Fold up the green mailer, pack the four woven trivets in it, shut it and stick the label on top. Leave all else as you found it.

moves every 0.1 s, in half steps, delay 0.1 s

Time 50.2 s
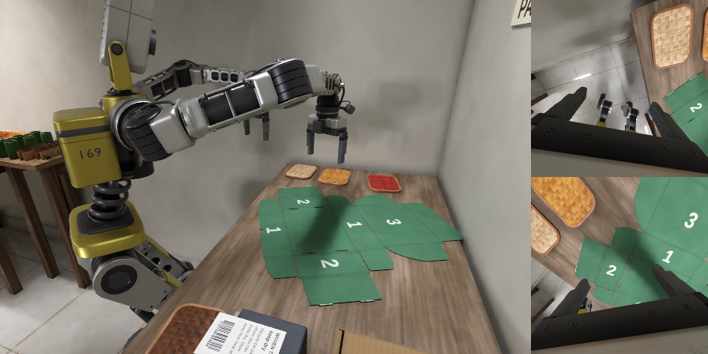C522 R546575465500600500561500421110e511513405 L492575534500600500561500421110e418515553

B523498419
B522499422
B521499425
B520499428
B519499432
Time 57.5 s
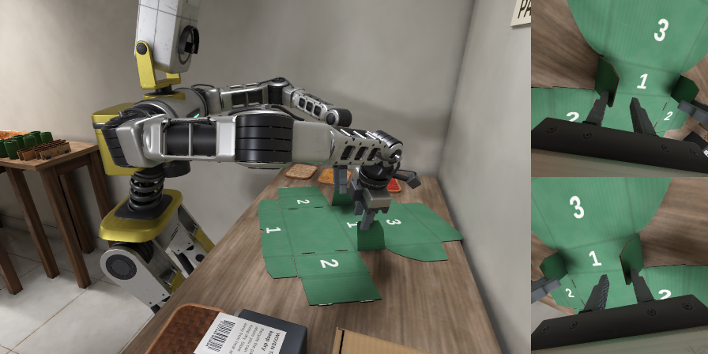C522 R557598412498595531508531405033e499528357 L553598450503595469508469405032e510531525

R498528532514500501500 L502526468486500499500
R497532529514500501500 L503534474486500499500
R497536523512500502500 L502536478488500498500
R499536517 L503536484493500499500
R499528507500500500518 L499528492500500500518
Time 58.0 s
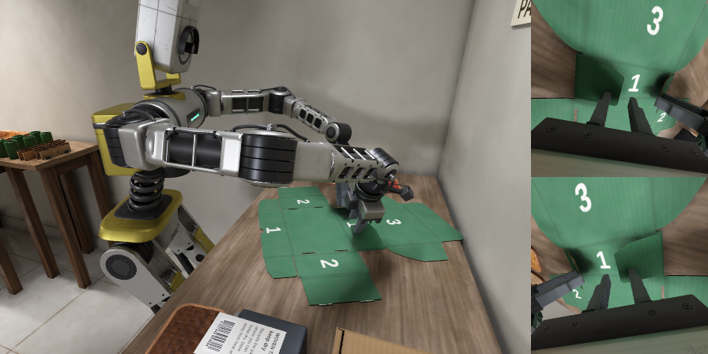C522 R556607419496591542508542410033e500537358 L554607443504591458508458410031e510540522

R494486485488500498500 L492486514512500502500
R487446459478500498500 L480446538522500502500
R471446433474500497500e478436464 L462444560527500501500e489436530
R459470421476500498500e468446454 L445470571526500503500e483446540
R451496414480500499500e460468445 L439496576519500502500e476466555
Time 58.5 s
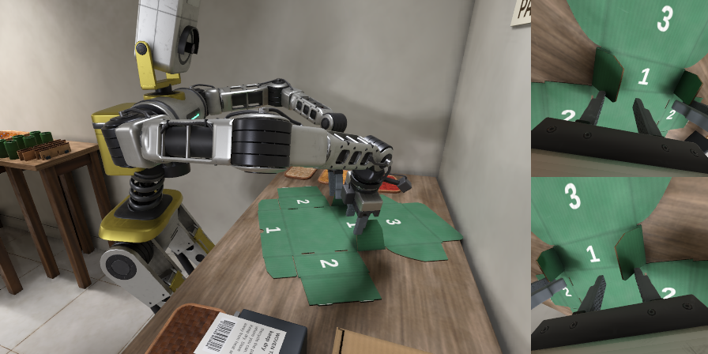C522 R552599410498596528508528404051e498529354 L548599451503596473508472404049e510532525

R449512413484500500500e457484442 L436512577514500501500
R459520411487500500500e456492447 L444520583513500503500
R471522405488500498500 L454522589512500502500
R477524404490500500500 L462524592512500502500
R478522403490500500500 L462522592512500502500
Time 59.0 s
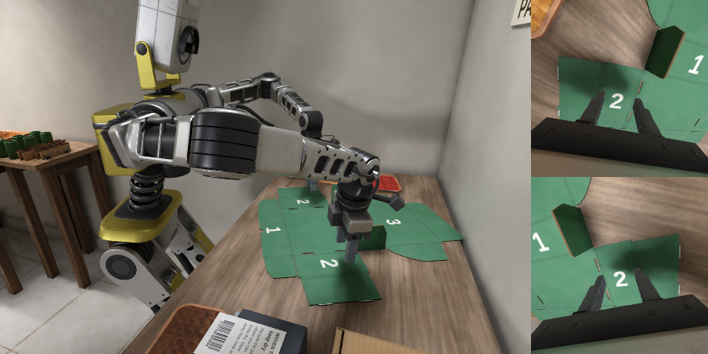C522 R541603385499599515508515402051e486525340 L533603474502599485509485402049e501527541

R476522402489500501500 L462522592512500502500
R479522408489500501500e464502471 L465522585512500502500e455500553
R487514443493500499500 L479514555
hold
hold
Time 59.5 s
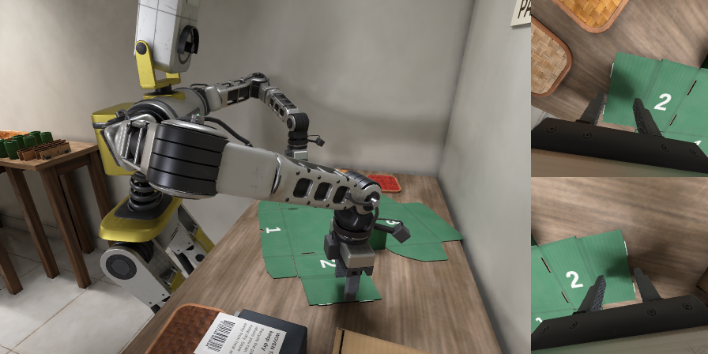C522 R536608365500600508508508401051e477526331 L525608493501600493509493401049e490528555

R502500501 L500500500
hold
hold
R500516500 L501516498
R497530500 L501532498
R497530500e501520498 L500530500
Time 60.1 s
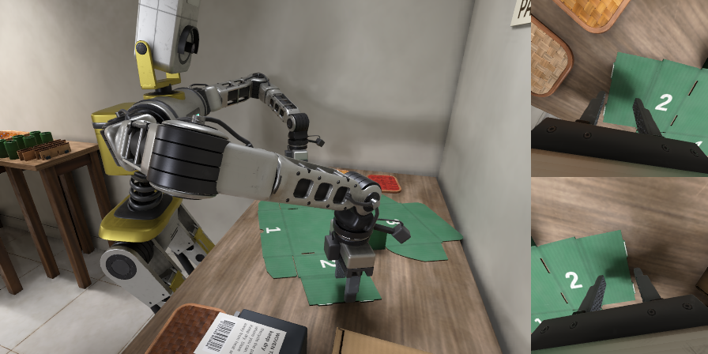C522 R536610365499600507508507401051e477528331 L525610493501600493509493401049e491529555

R499516502e500520497 L500516500
R499506504e503514500 L499506494
R500502510 L500502490
R499502514 L502500488
R497500516 L502498488500502500500
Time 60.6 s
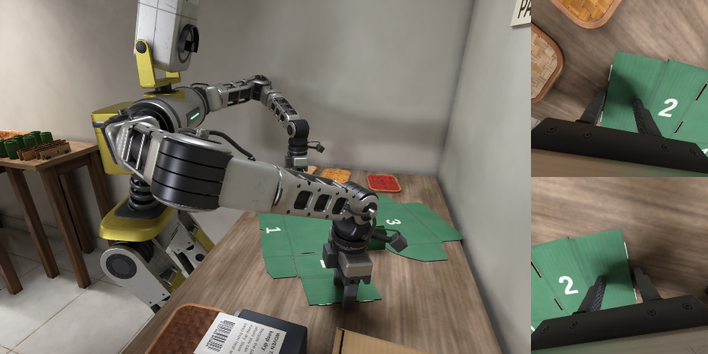C522 R536613366500600507508507401051e478530331 L525613492500600493509493401049e492530553

R500496510 L501494493
R501490508 L501488496
R501480508 L501478493
R500472510 L500472490
R499468514 L500468487496500499500
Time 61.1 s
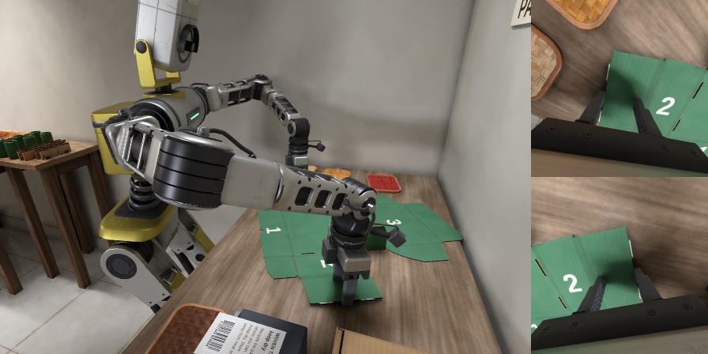C522 R536611367499600506508506401052e477530331 L525611491500600494508494401050e493529553

R499470514506498499500 L502472488493500499500
R500496503510498500500 L500496500491500498500
R502524488512500502500 L500522513490500500500
R502534488 L500534513493500499500
R501528496 L499530504
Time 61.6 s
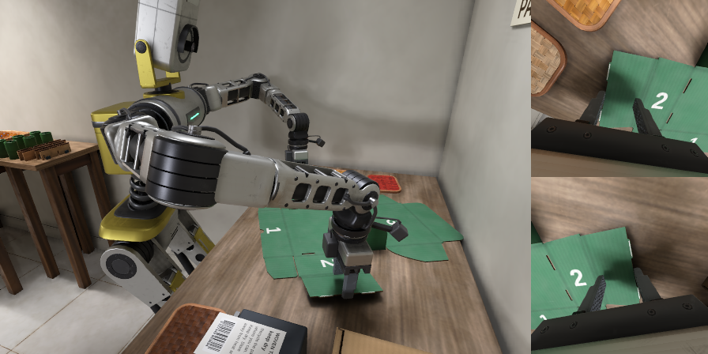C522 R536610366499599512508512401051e476531330 L526609492501599489509489401049e490530556

R501516506 L498518496
R500504510 L500504490
R498486512 L500484490
R498470512e497480500 L502468488
R499460517 L501460483e502476494
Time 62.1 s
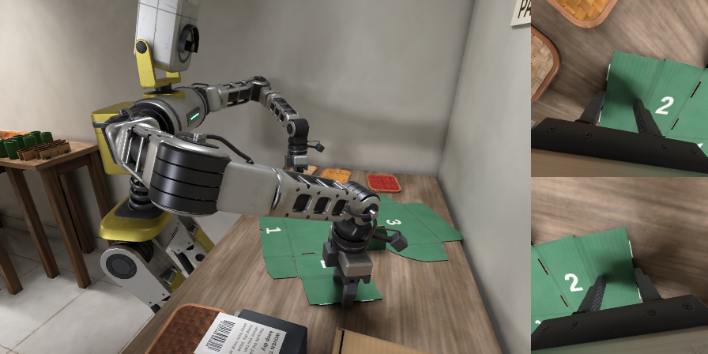C522 R536612367499599511508511401052e476531330 L525612491501599489509489401050e491531555

R498458524 L502458476
R498458532507498501500 L502458468493502499500
R497460539510498500500 L503460464490502500500
R497468546513500500500 L504466457486502499500
R495474547514500501500 L503472451484500497500
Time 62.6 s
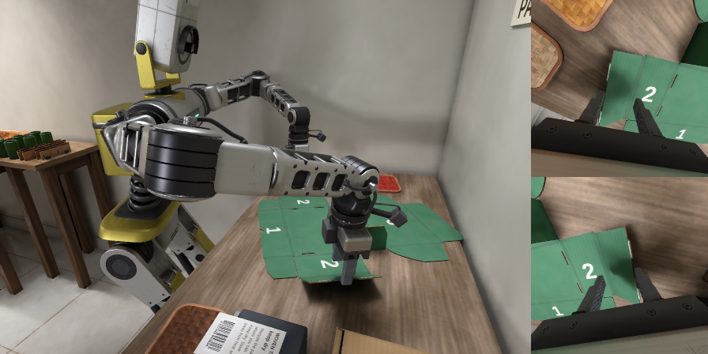C522 R535600373499599514508514401051e476526330 L526600486501599487508487401051e491525553

R497480546514500501500 L504482447484500497500
R497488539512500502500 L505492455487502500500
R498504493496500502500 L499510502502502501500
R493514445482500501500e488492493 L485524547514500501500
R466512440481500498500 L457522550516500500500
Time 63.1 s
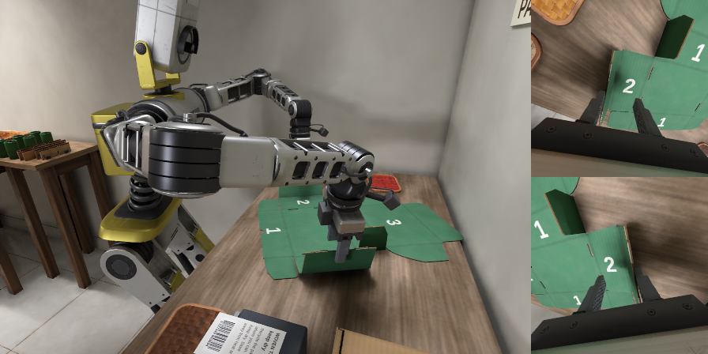C522 R534597379498598519508519402051e476526331 L526595480501598482508482402050e493525552

R436504459488500498500 L428508529511500499500
R414498480493500499500 L411498506507500501500e480490515
R410500497494500501500 L412498488504500501500
R424514521 L429512467
R447528544497500500500 L454530448502500501500
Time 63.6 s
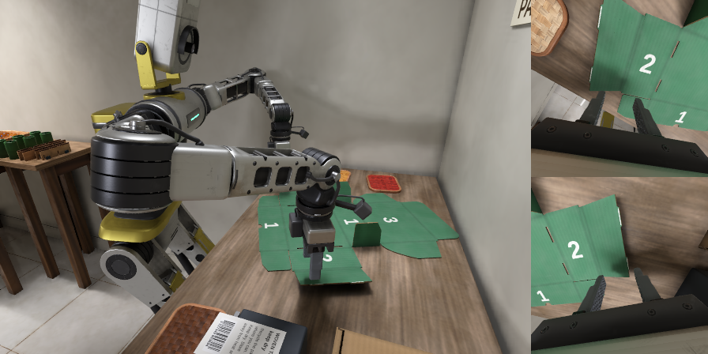C522 R516598370500600508508508401051e461527322 L506598485501600492508492401049e489524555

R471544562e537498517 L481544434
R489550568 L499548430
R497532546 L505532455
R499512517 L503512484
hold
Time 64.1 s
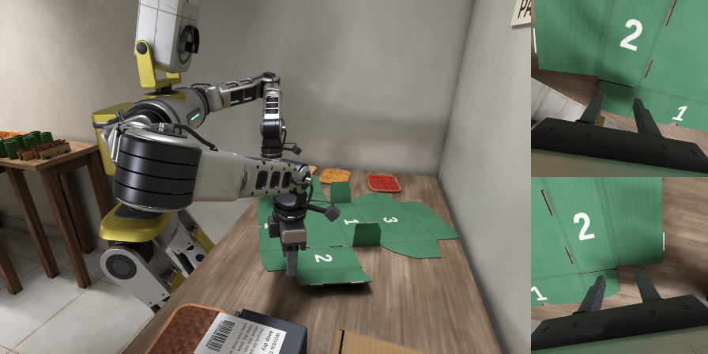C522 R510608383499600507508507401051e469527326 L503608471500600493509493401049e501527542

hold
hold
hold
R509490479502502501500 L529500470503502500540
R518482458503502500500 L556500440506504499540
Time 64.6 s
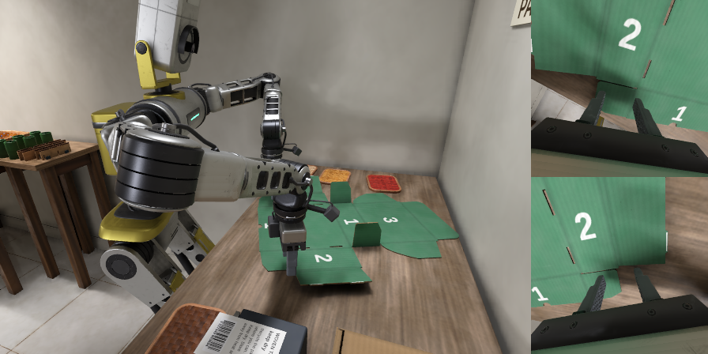C522 R510608384499600507508507401051e469527326 L503608470500600493509493401049e501527542

R524482450504504501500 L567502426507504501538e542498416
R528484458504504501500 L566502427504502501500e533498417
R538488469 L568500429504502501500e528508417
R546494475503502500500 L565502432506502499500e522512418
R551498484 L556510440504502498500
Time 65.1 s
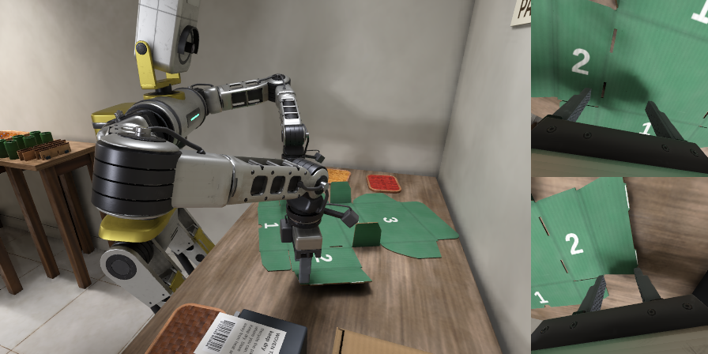C522 R517604373499599510505510401051e464528323 L520608453499600498506498400096e510528521

R552500490 L545520454503502500500
R555502495501500498500 L526528474
R552508498e540498524 L509534492
R533524501 L502524501
R512534504500500500500
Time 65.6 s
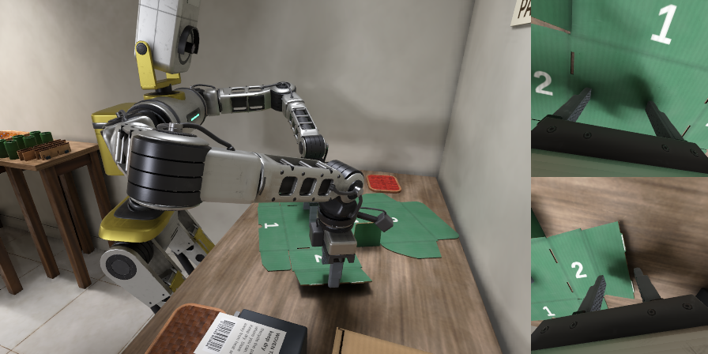C522 R531604370499599512505512401051e473527328 L529613442499600500504500400095e513533508

R502528510
R500508516
R499482517
R502466517
R501460521504500501500
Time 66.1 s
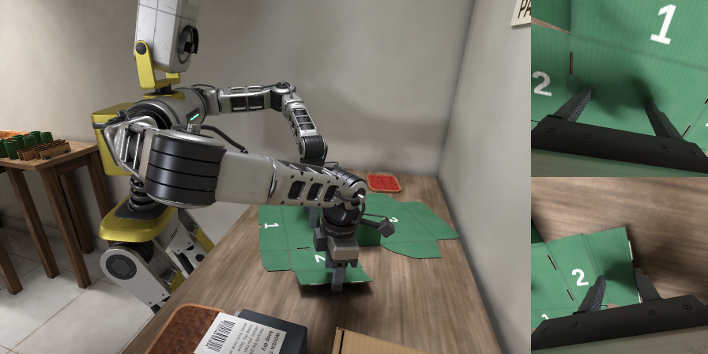C522 R532607373499599512505512401051e476528330 L529613442500600500504500400096e513533508

R500462528507500501500
R500466536510500500500
R500472541512500502500e503486505
R499480543512500502500
R500488538510500500500
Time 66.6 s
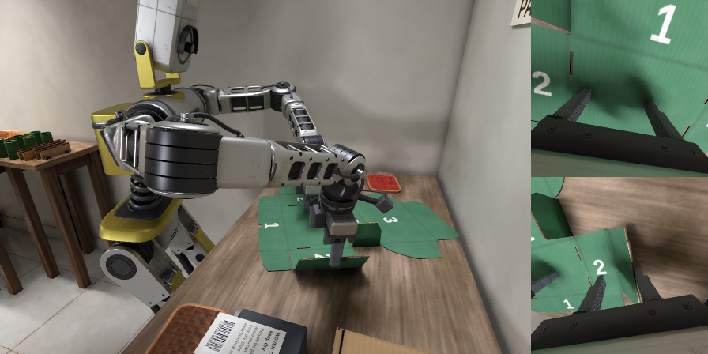C522 R532598381499598518504518402051e476525331 L529613442500600500504500400096e513533508

R502502501497500500500
R498514460483500499500 L497510507500500500460
R474514443480500499500 L483490525500500500460
R444508448486500499500 L465470547497500500460
R419498471491500498500 L449468567496500499490e483466579
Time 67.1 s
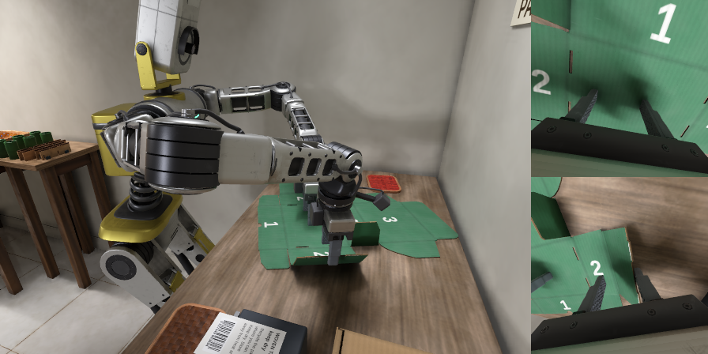C522 R530598378499599513505513401051e474525330 L528613444500600500504500400059e513532510

R406500496494500501500 L439484582496500499500
R416512522496500502500 L434496588494500501500
R438526542 L434498588494500501500
R467542563e541498520 L434498588494500501500
R488552572 L439498582
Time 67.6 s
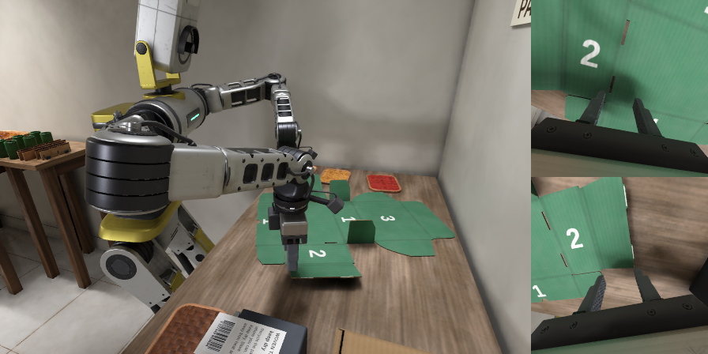C522 R509601379500600507505507400051e463526323 L512608465500600495504495400049e505527535

R498536550 L462500551
R499512517500500500500 L486500517500500500500
hold
hold
hold
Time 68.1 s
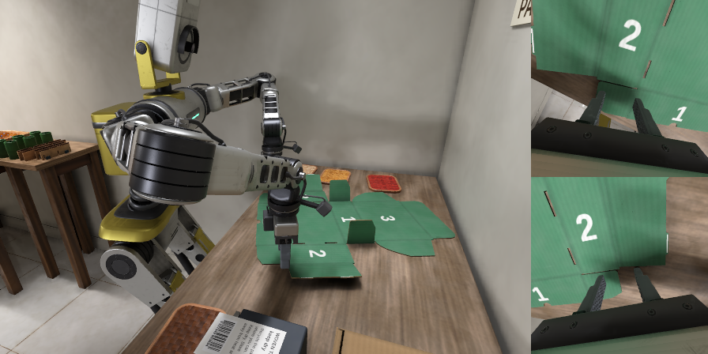C522 R507608389499600507505507400051e473526328 L503608476501600493504493400049e497527548

hold
R508492473506502499500 L525502469502500501540
R518482448511504499500 L548502436504502501540e550494422
R531482443516506500500 L557502420506504499538e553492409
R540488453514504501500 L558502421506504499500
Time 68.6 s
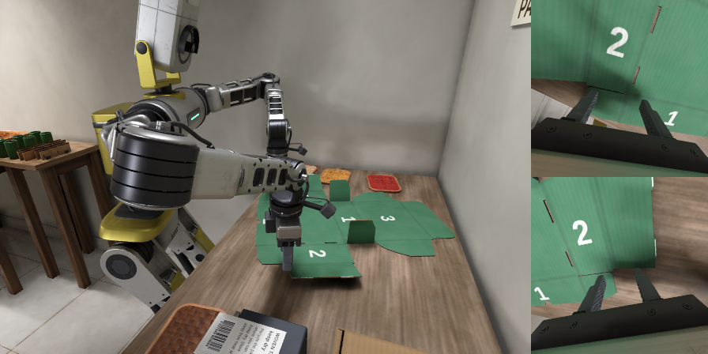C522 R510605382500599513503513401051e464528323 L510608468500600495503495400089e505526535

R552492467510502500500 L557502425
R560498476510502500500 L558502424503502500500
R565502486510502500500e533496516 L557504425504502501500
R565506493508500499500 L552506429503502500500
R542520498 L533514455501502498500
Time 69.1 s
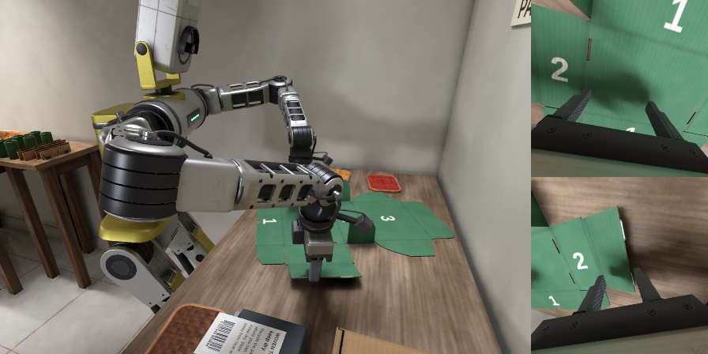C522 R523604375500597523500523403051e467528324 L524609449499600499501499400096e512529516

R514530501 L513524484
R501524506 L502528501
R499514507 L500528503
R500506510 L500518500
R500502513
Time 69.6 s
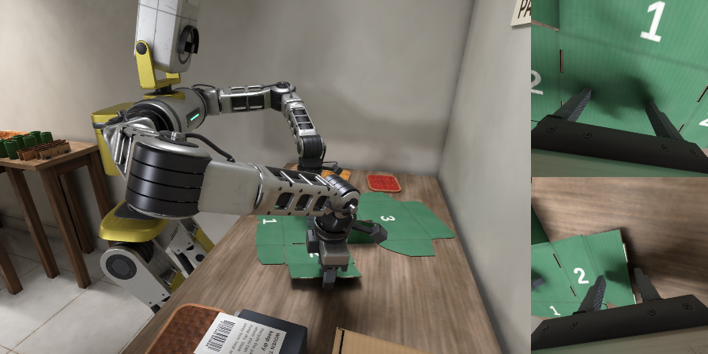C522 R529609376500597524501524403051e472530327 L528613444500600500500500400096e513533509

R501494511
R502486510
R501478511
R502474517
R501470521502500501500
